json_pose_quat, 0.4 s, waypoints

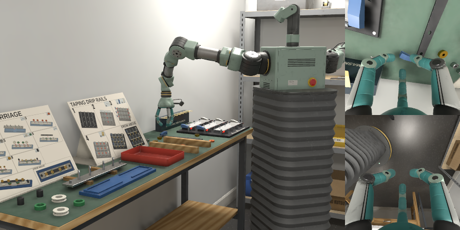R 406 -270 118, -6 0 -100, 27 -96 -2, 37, tips 0 -27 146, 23 14 147, -23 13 146. L 418 551 50, -9 3 -100, -99 -7 9, 38, tips 0 27 147, 23 -13 147, -23 -13 146. Base. Camera -2028 1164 505, 95 -25 -16, -26 -97 0
{"right": {"position": [0.406, -0.270, 0.118], "rotation": [0.003, -0.990, -0.137, 0.032], "gripper": 0.037, "thumb": [0.000, -0.027, 0.146], "index": [0.023, 0.014, 0.147], "middle": [-0.023, 0.013, 0.146]}, "left": {"position": [0.418, 0.551, 0.050], "rotation": [0.020, 0.730, -0.681, -0.043], "gripper": 0.038, "thumb": [0.000, 0.027, 0.147], "index": [0.023, -0.013, 0.147], "middle": [-0.023, -0.013, 0.146]}, "base": [0.000, 0.000, 0.000]}

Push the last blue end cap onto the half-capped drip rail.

{"right": {"position": [0.406, -0.270, 0.119], "thumb": [0.000, -0.026, 0.146], "middle": [-0.023, 0.013, 0.147]}, "left": {"position": [0.413, 0.559, 0.008], "rotation": [0.019, 0.725, -0.687, -0.040], "index": [0.024, -0.014, 0.147], "middle": [-0.024, -0.014, 0.147]}}
